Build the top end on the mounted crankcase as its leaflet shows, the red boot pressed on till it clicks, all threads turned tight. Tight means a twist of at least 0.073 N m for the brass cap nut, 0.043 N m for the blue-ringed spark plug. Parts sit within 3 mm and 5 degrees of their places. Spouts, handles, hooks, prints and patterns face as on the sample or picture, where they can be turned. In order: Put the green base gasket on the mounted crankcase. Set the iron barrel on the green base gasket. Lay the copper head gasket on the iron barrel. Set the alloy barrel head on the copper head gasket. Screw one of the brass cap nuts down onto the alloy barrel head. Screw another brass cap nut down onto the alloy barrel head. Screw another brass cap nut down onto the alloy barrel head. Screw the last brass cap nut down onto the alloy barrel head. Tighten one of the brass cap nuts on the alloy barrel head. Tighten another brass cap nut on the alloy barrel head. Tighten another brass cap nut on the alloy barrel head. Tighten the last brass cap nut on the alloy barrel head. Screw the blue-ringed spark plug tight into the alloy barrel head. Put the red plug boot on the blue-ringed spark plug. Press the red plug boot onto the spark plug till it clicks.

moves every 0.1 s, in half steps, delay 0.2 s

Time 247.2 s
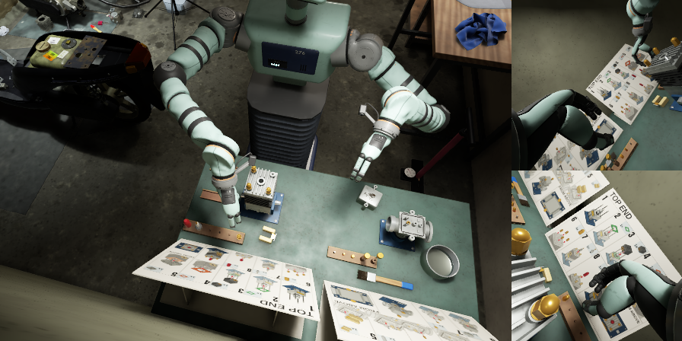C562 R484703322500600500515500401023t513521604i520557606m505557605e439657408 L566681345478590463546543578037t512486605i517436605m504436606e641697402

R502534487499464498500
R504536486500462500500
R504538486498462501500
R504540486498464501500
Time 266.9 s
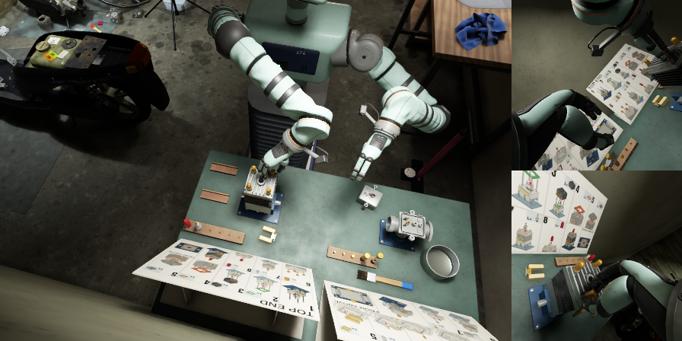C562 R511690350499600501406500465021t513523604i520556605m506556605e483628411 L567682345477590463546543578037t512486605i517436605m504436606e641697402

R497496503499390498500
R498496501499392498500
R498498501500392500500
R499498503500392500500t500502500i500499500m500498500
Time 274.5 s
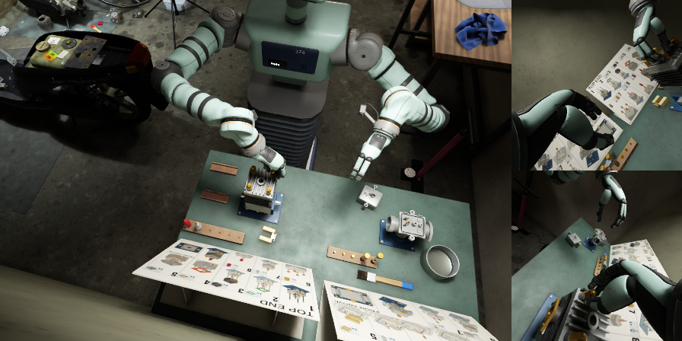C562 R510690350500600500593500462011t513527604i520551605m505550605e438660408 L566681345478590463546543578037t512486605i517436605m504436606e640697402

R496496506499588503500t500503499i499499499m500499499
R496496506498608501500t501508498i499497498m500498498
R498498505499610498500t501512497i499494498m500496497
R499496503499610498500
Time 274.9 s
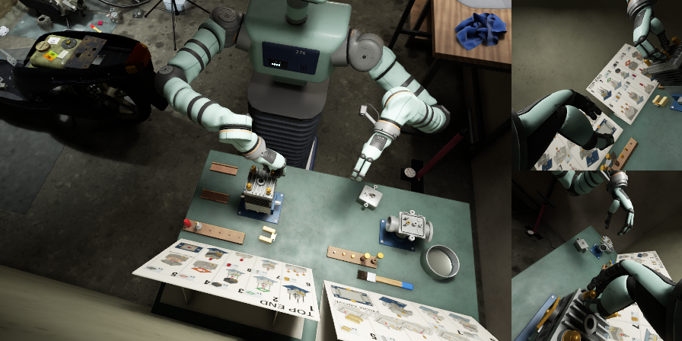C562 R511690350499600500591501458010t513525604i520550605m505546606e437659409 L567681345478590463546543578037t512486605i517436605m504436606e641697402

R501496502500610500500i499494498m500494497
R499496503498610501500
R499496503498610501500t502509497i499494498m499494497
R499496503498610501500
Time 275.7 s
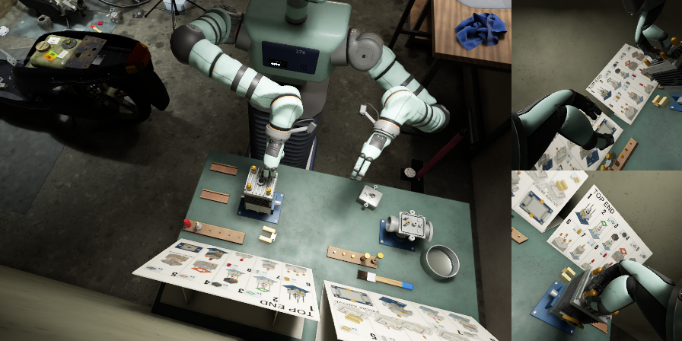C562 R511690350500600501460501409006t513529603i520548605m505546605e460630411 L567681345478590463546543578037t512486605i517436605m504436606e640697402

R499494503497560503500t500499500i500501500m500501500
R499496503496472501500t500499500i500502500m500502500
R495496504497412499500t501498500i500502500m500502500
R495496504500394500500t500497500i500503500m500503500
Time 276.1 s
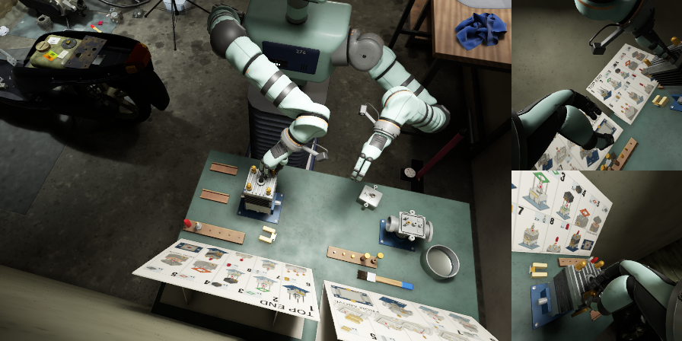C562 R511690350499600501406500465008t512528604i520549605m505548605e482628411 L567682345478590463546543578037t512486605i517436605m504436606e640697402

R499496503500390500500t500496500i500504500m500504500
R501496502499390498500t500498500
R501496502499390498500i500503500m500505500
R499498503500390500500t500499500i500502500
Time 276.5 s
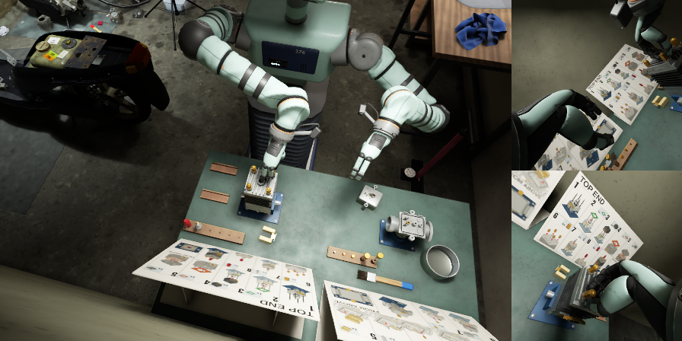C562 R510690351499600500445500416013t512526604i520551605m505550605e459630411 L566681345478590463546543578037t512486605i517436605m504436606e640697402

R496498501499392498500t500501501i500500501m500501500
R496498501499392498500i500499500
R496498501499390498500t500504501i500495500m500495500
R498498501502390499500t500505500i500494500
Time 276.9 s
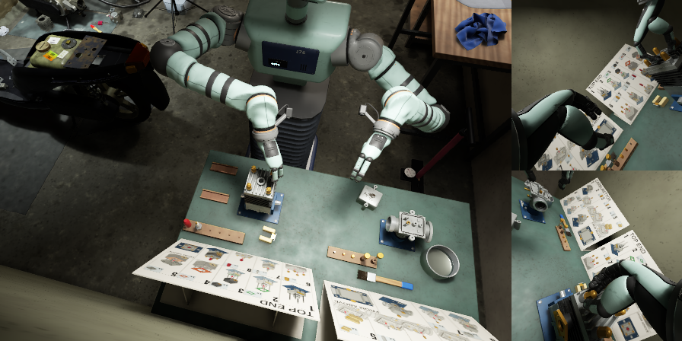C562 R511690351499600500535500406019t512524604i520555605m505555605e439644411 L567681345478590463546543578037t512486605i517436605m504436606e640698402

R500498500502392499500t500506500i500495500m500495500
R501498502501392497500t500506500i500494500m500495500
R499498503499440498500t500502500i500499500m500495500
R499500503498526501500t500500499m500497500
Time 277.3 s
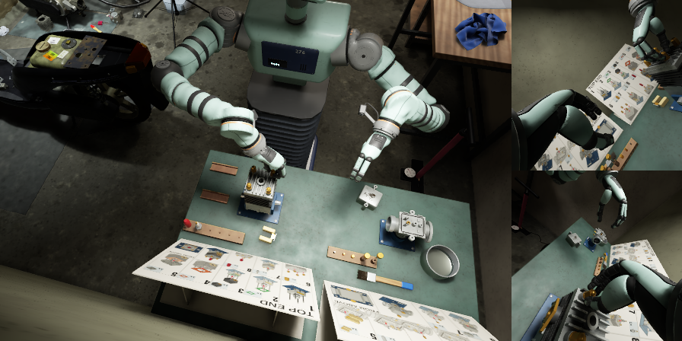C562 R510690350499600500593501463009t512528605i520550606m505550605e438659408 L566681345478590463546543578037t512486605i517436605m504436606e640697402

R498498505499588503500t500507498i499496499m500499499
R498498505500608500500t501512496i499493498m500499498
R499498503499610498500t502515495i498491497m500496497
R501496502497608499500
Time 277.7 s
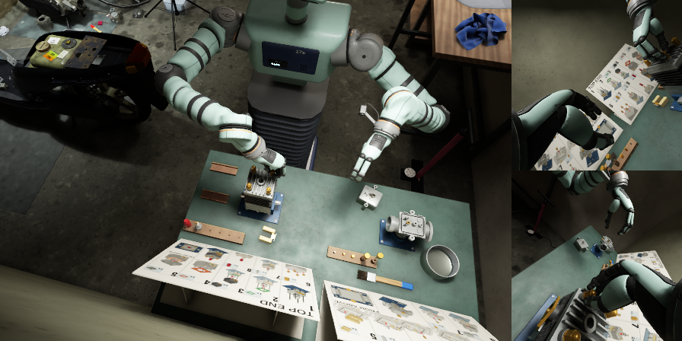C562 R510690350499600500591501458007t512529605i520549606m505547606e437658409 L567681345478590463546543578037t512486605i517436605m504436606e640697402

R501496502500608500500t503513496m500495498
R501496502500610500500
R501496502498610501500t504513496
R499496503498610501500
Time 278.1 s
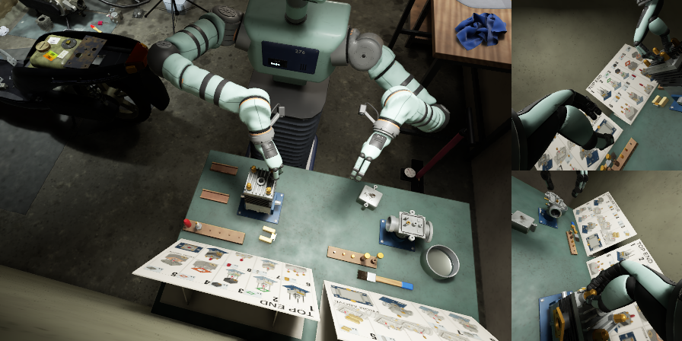C562 R511690351500600500530501405005t511531604i520548606m505547605e440642412 L566681345478590463546543578037t512486605i517436605m504436606e640698402

R498496501500610500500
R498498501501610502500
R498498501501610502500t502507498i499496499m500498499
R498496501501610502500t500501500i500501500m500501500
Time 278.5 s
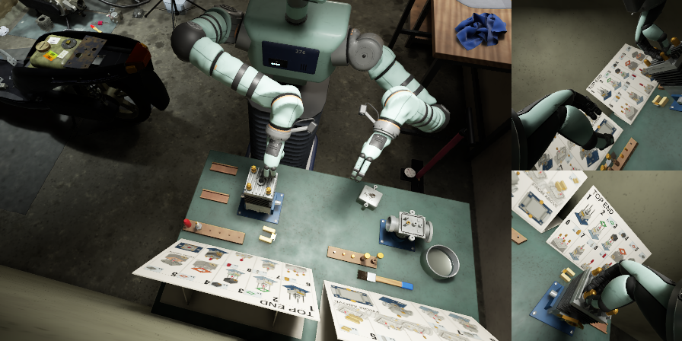C562 R511690350500600500450500413005t511530605i520548606m505547605e461629411 L567681345478590463546543578037t512486605i517436605m504436606e640697402

R499496503500584500500t500499500
R499496503498540501500i500503500m500502500
Rt502499500i500503500m500502500
R499498504t502499499i500504500m500503500
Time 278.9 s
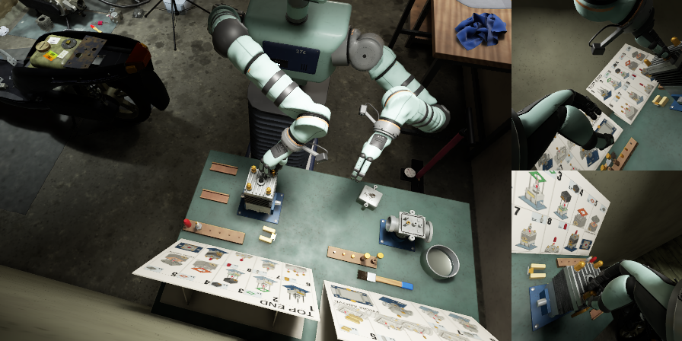C562 R511690350500600500404500471008t510528605i520548606m505548605e484628411 L567681345478590463546543578037t512486605i517436605m504436606e640697402

Rt503495499i500507500m500507500
Rt503494499
Rt502495500
R499498504502492499500t501499500i500501499
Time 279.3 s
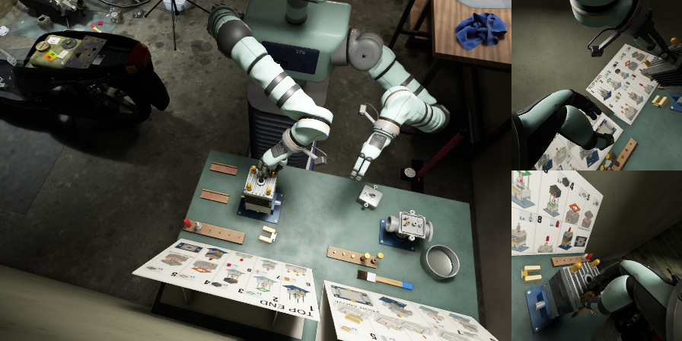C562 R510690350499600500403499476014t511525605i520553606m505551605e486629411 L566681345478590463546543578037t512486605i517436605m504436606e640697402

R498498505502454499500t500501500
R497498503499414498500
R497496503499396498500
R497496503499392498500
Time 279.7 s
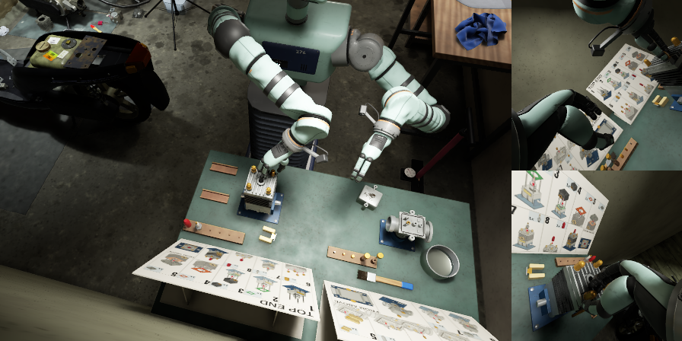C562 R511690350499600501408499462022t513522604i520556605m505556605e482627412 L567681345477590463546543578037t512486605i517436605m504436606e640697402

R499498503499390498500
R501498502500390500500
R499498503500392500500
R497498503501392497500t500502500i500499500m500499500
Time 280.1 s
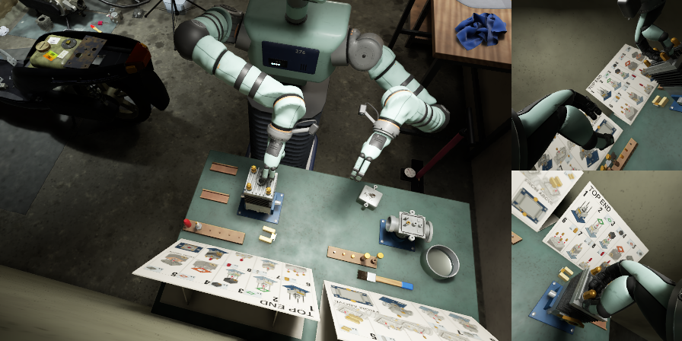C562 R511690350499600500464500407021t513522604i520556605m505556605e456630411 L566681345478590463546543578037t512486605i517436605m504436606e640697402

R497498503501392497500i499500500
R496498501499392498500t500506499i499498500m500498500
R498500501501392497500t500504500i500497500m500496500
R498500501502392499500
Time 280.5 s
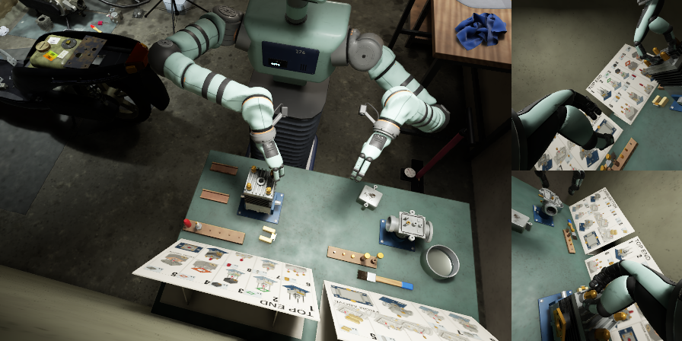C562 R511690351499600500545500411020t513524604i520556605m505555605e438645412 L566681345478590463546543578037t512486605i517436605m504436606e640698402

R500500500500390500500t500502501i501497501m500496501
R501498502499404498500t500503500i500497500m500496500
R501498504499482498500t500504500i500496500m500495500
R499498504500566500500t500499500i500495500m500495500
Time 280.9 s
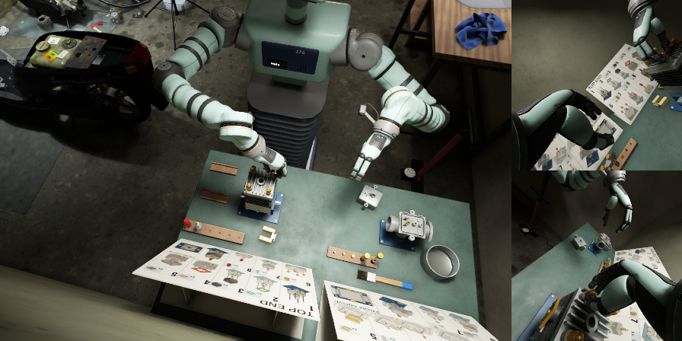C562 R510690350499600500593501462013t513527604i520553605m505552605e440660407 L566681345478590463546543578037t512486605i517436605m504436606e640697402

R498496505500602500500i500496500m500495500
R498496505500608500500i500495500m500500499
R499498504498610501500t500505499i499499499m500497498
R499498503498610501500t501510497i499497498m499495497
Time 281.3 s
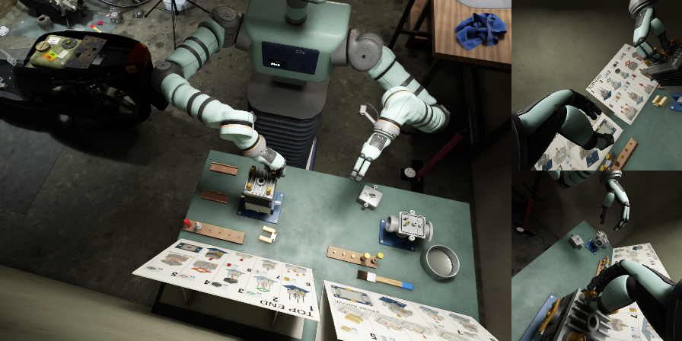C562 R511690350500600500586500448009t513527605i520549606m506548606e436656409 L566681345478590463546543578037t512486605i517436605m504436606e641697403

R499496503500608500500t501514496i499496498m499492497
R497496503498610501500m499491496
R496496501498610501500
R496496501499610503500t500510497
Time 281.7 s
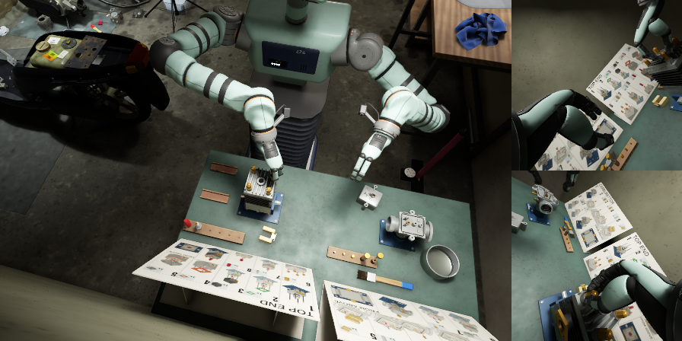C562 R511691351500600501520501402006t513530604i520547604m505549606e442640412 L567681345478590463546543578037t512486605i517436605m504436606e641697402

R497496503499610503500
R497496503499610503500t499506498i499498499m500494498
R495496504499610503500t500502499i500499499m500498499
R498496505499594503500t500499500i500501500m500501500
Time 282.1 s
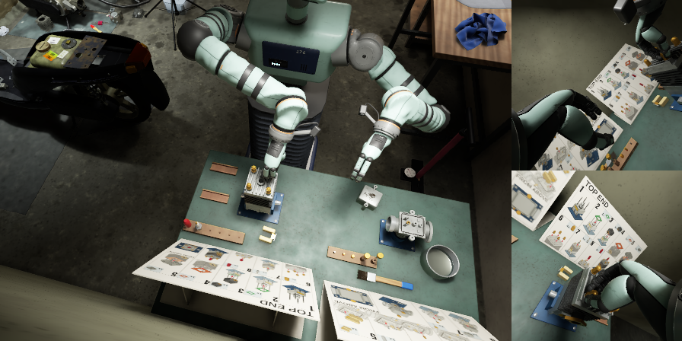C562 R511691350500600501441501419005t514530604i520547605m505548606e465628411 L567681345478590463546543578037t512486605i517436605m504436606e640697402

R498496505500516500500i500502500m500502500
R498496505500434500500t500499500i500502500m500502500e430500495
R496496506500398500500t500498500i500502500m500502500
R497496503499390498500t499494500i500506500m500506500e375534489
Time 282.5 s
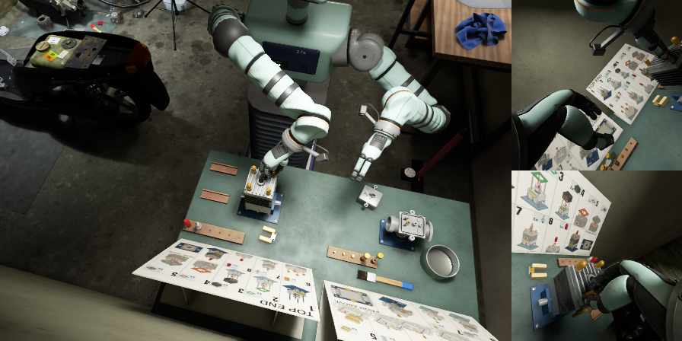C562 R511691350500600501408500461008t514529604i520548605m505550606e481627412 L567682345477590463546543578037t512486605i517436605m504436606e640697402

R501496502499390498500t499494499i500507500m500506499
R501496502499390498500t499496500m500504499
R499496503499390498500
R496496501499390498500t499502501i500499501m500498500
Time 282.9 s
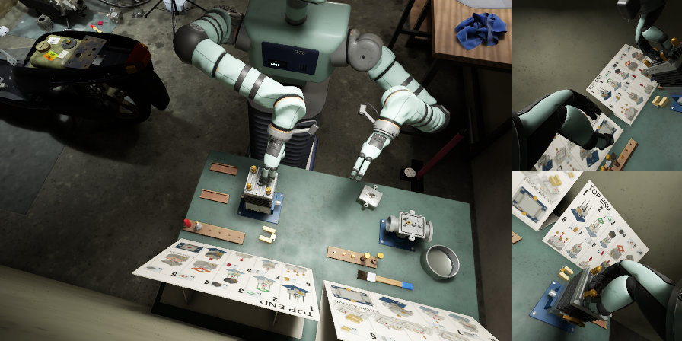C562 R511691351499600501464500407018t513524604i520554605m505555606e456632410 L566681345478590463546543578037t512486605i517436605m504436606e640697402

R496498501497388499500t500504499i499499500
R498498501497388499500t500503500
R498496501499390498500t500505500i500495500m500495500
R498496501501392497500i500496500m500495500
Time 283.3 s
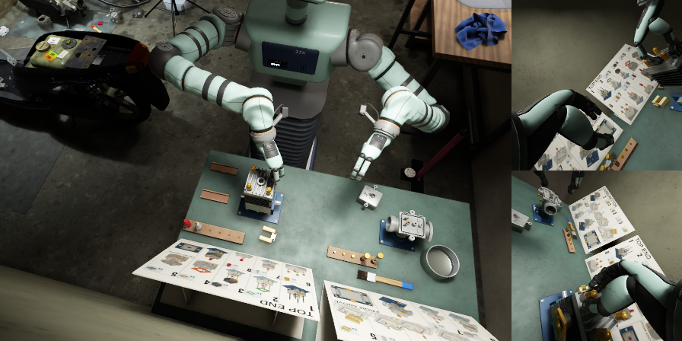C562 R511691351499600500544501410019t513524605i520556605m505555605e438648411 L566681345478590463546543578037t512486605i517436605m504436606e640698402

R499498503499392498500t500504500i500496500m500495500
R499498503499406498500t500501500i500495500m500495500
R501498502499482498500t500499500m500495500
R501498504498564501500t500499500i500495500m500500499
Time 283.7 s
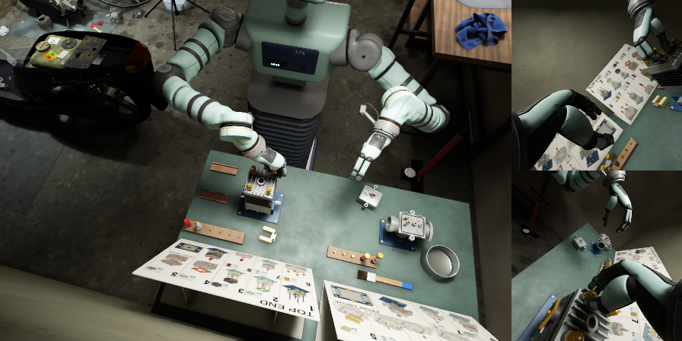C562 R511690351500600500596500472011t513528605i520552605m505550605e440662407 L566681345478590463546543578037t512486605i517436605m504436606e641698402

R498496505499602503500i500495500m500502500
R498496505500608500500t500505498i500499499m500498499
R499496504499610498500t501510497i499497498m500494498
R499498503499610498500t501513496i498496498m499491497
